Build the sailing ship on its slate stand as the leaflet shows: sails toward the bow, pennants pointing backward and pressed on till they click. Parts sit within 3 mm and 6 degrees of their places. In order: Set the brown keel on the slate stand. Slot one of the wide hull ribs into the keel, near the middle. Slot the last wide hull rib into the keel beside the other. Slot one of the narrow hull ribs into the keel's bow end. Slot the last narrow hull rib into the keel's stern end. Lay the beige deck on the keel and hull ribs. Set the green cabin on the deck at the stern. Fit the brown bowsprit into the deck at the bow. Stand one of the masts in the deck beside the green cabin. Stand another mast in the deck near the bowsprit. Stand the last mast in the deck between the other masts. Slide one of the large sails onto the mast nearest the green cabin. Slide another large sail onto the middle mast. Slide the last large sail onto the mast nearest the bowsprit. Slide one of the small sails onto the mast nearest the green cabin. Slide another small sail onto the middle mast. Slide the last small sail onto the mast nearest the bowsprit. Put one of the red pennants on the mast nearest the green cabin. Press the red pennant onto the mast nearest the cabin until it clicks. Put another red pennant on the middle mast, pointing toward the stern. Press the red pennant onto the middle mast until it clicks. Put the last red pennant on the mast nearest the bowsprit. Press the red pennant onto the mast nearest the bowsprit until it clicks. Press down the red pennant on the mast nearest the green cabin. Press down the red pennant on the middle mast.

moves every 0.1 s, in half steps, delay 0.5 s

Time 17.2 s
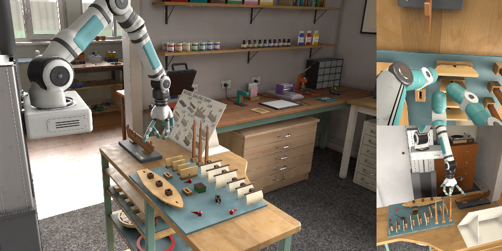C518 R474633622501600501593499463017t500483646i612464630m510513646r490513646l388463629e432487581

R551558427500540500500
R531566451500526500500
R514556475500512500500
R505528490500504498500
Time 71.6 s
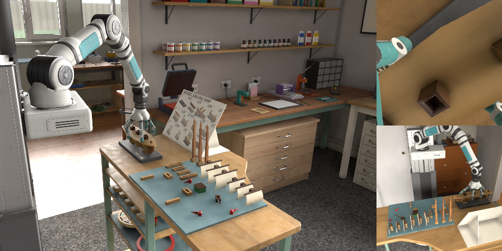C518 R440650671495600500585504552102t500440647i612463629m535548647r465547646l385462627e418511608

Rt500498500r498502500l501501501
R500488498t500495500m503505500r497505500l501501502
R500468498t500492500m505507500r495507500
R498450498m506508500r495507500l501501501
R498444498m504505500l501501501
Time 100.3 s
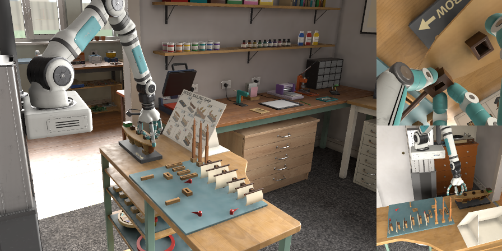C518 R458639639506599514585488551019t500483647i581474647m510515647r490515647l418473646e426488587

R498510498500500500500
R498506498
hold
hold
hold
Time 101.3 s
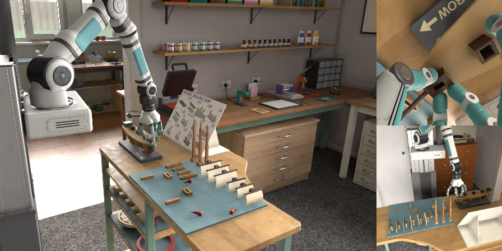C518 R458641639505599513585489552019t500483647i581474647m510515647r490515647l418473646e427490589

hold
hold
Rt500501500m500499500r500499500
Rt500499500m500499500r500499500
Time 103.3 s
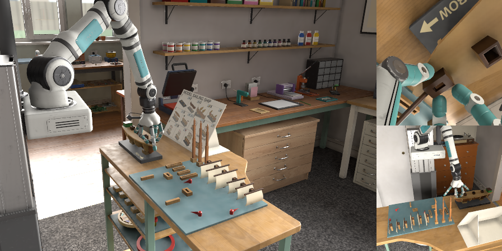C518 R459643639505599513585489552030t500477647i609465632m514519647r487519647l390464632e428492590

R500450498e500456502
R500444496e498452498
R498446496e498454498
R498452498e500456500
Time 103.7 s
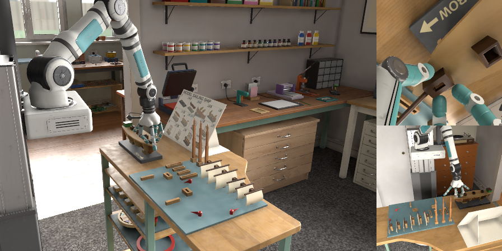C518 R459643639505599513585489552030t500477647i612464630m514519647r487519647l389464631e428492590

R498456498e502460502
R500462498e504464504
R500474498e505474507
hold
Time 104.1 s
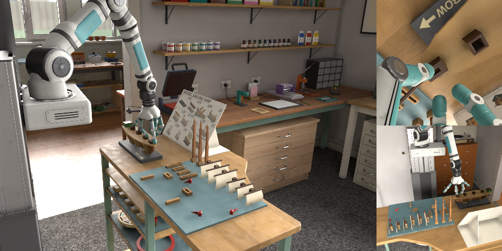C518 R459634639505599513585489552030t500477647i613464629m514519647r487519647l388464630e427483589

hold
R498498496
hold
hold
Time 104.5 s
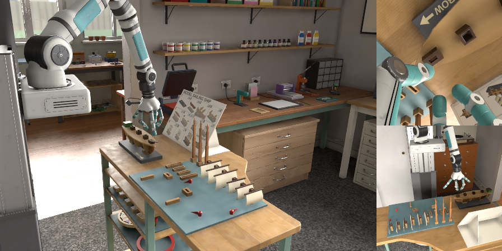C518 R458624639505599513585489552030t500477647i613463629m514519647r487519647l388464630e427473589

R538478482498496502500t500502500m498498500r501498500l499500499
R578460465496492502500t500504499i499500501m498497499r502497499
R603456456494490501500t500501500i500500501m499499500r501499500
R607462454494490501500t500503499m499498499r501498499
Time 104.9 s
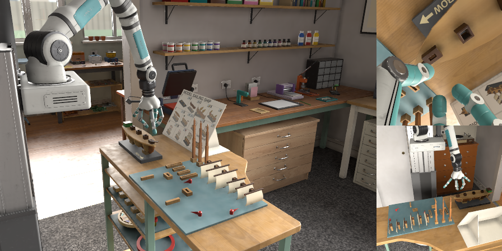C518 R459623639505599513585489552030t500477647i613463629m514519647r487519647l388464630e428472590

R607466456494490501500t500499500m500500501r500500501l497499497
R605466456492490501500
R607466454492490501500
R607468452494490501500i501499498
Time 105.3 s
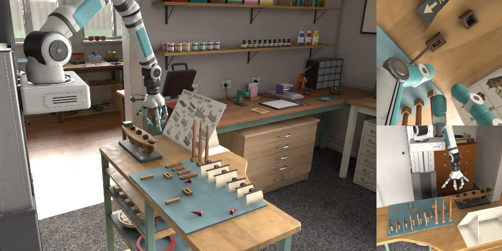C518 R466620636504599512583490554027t500479646i613463629m513518647r487518647l389464631e431470586

R607472452494488499500m500500499r500500499
R607478454494488499500i502499498
R600492457492490499500i504499496
R586502462494492499500i504499496
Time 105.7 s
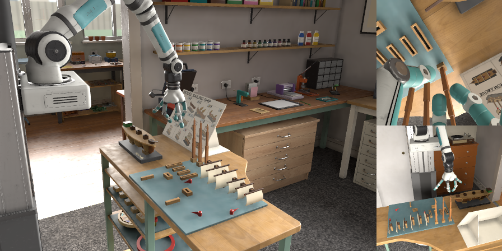C518 R489612627501600507579494561026t500479646i612464630m513517647r488517647l389464631e440471578

R550504477i502500498
Ri503499497
R498496498
Ri503499497
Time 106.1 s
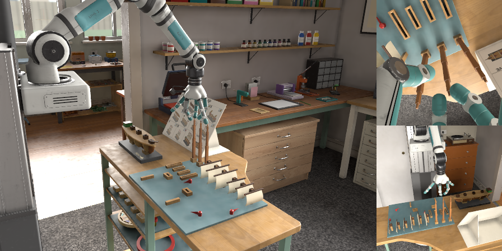C518 R512607617500600503573498568026t500478646i610464632m512517646r488517646l388464630e449476572

R498498498500500500500
hold
R500514498
R500540498
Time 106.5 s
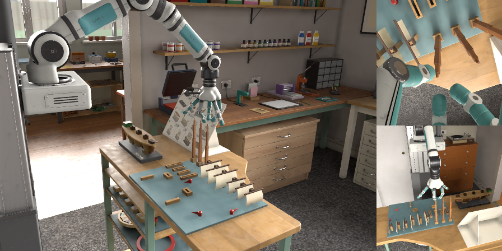C518 R525607612499600500571500571026t500478646i611464631m513517646r488517646l388464630e455482571

R498562496500498500500
R498566496
R498564498
R498560498
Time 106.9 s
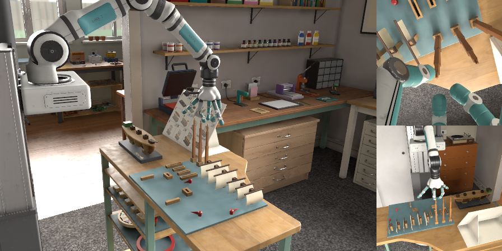C518 R524607612500600500571500571026t500478646i612464630m513517646r488517646l388464630e454482571

R498550496
R498536496
R498520498
R498506498
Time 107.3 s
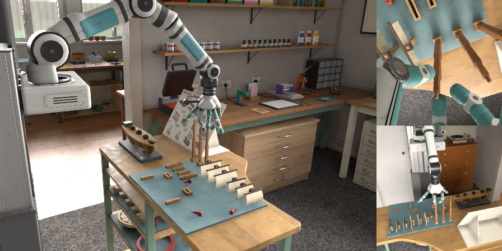C518 R524619612499600500570501571026t500478646i611464630m513517646r488517646l388464630e458490573

hold
hold
hold
Rt500505501m498498500r502497500
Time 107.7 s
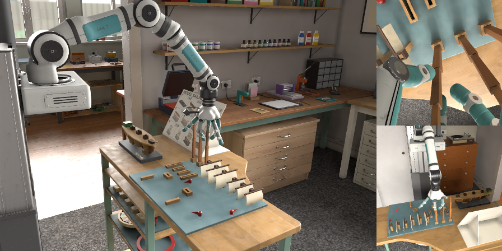C518 R524631612499600500570501571026t500478646i611464630m513517646r488517646l388464630e460498574

hold
Rt500505500r502497500
Rt500506499r502497500
Rr502497500
Rr502497500
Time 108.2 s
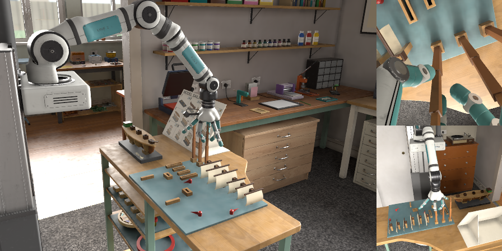C518 R524631612500600500570500571025t500479647i611464630m512517646r488517646l388464630e460498574

Rt500501500r502497500
Rr502497500
Rr502497500
Rr502497499
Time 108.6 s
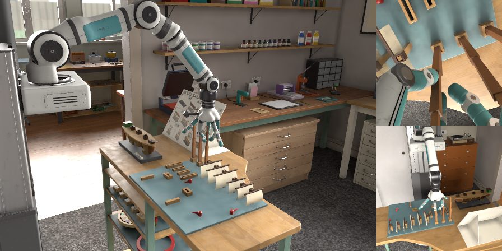C518 R524631612500600500570500571017t500486647i611464630m511515646r490514646l388464630e460498574

Rr503496498
Rt500501500r503496499
R498496498t500502500
R498480498t500503500
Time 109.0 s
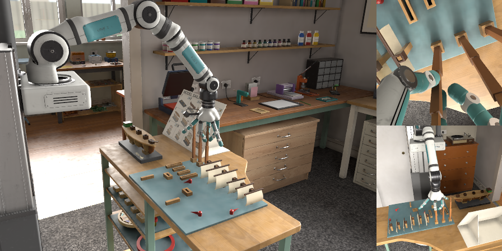C518 R524631612500600500570500571013t500487646i611464630m511515646r492511647l388464630e460498574

R498460498t500504499
R500432496t500505498
R494416497
R467408507
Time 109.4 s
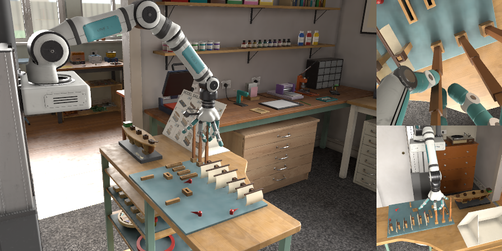C518 R524631612500600500570500571012t500487647i611464630m511515646r494509647l388464630e460498574

R432414518500502500500
R407426527
R392442532
R388452538500502500500
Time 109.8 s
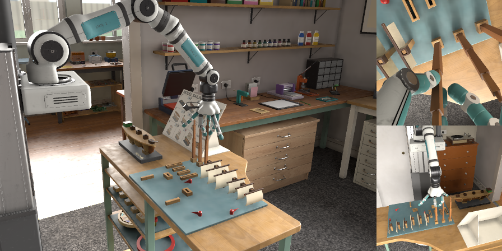C518 R524621612500600500570500571011t500488647i611464630m511515646r494509648l388464630e459492573

R389458544
R391466552
R394476560500502502500
R399486571
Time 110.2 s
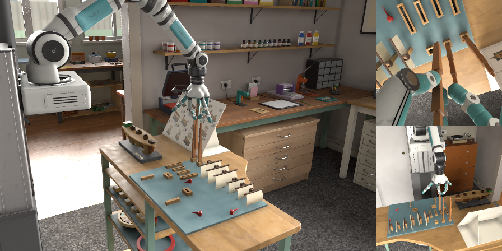C518 R509604617501600500571499570011t500488647i612464630m511515646r494509648l388464630e448475572

R402494579502502500500
R406498583
R408500584
R410500584500502500500
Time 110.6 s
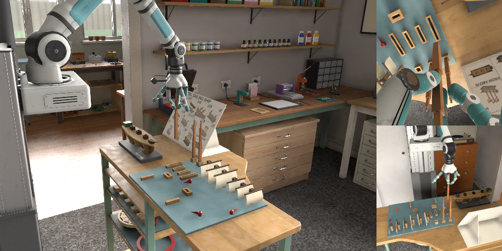C518 R483596629501600500572499569011t500489647i612464630m511515646r494509648l388464630e431462576

R410502584
R408502584502502500500
R407502586
R407502586
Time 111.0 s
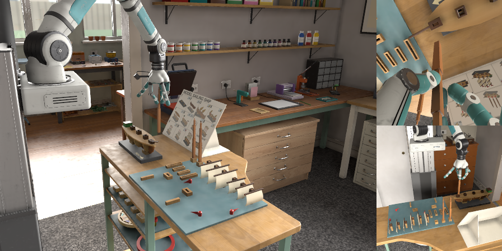C518 R465595645502600500573498569011t500489647i612464630m511515646r494509648l388464630e424462582

R412504582502502500500
R423516569
R441526553
R467520529
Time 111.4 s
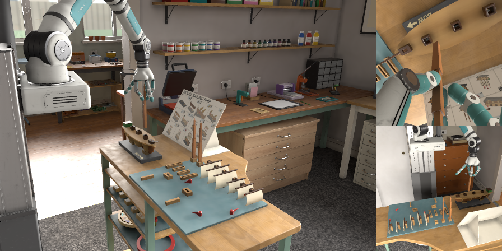C518 R446596664502600500574498567011t500489647i612464630m511515646r494509648l388464630e415466591

R489506507
R498498496
R499498494502500500500
R498498498
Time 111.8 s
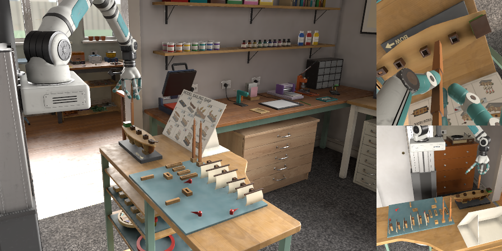C518 R429599680503600500574498567011t500489647i612464630m511515646r494509648l388464630e407473600

R500498502
R507498513502498500500
R512500523504496502500
R512504523504494502500
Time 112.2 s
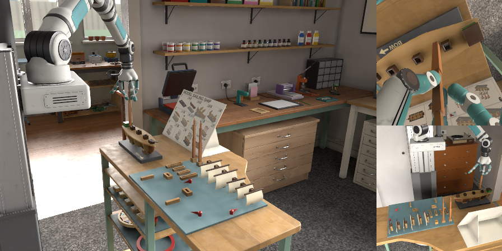C518 R426601683502600501574498567011t500489647i612464630m511515646r494509648l388464630e405476603

R509506515
R504504504
R500498500502500500500
hold
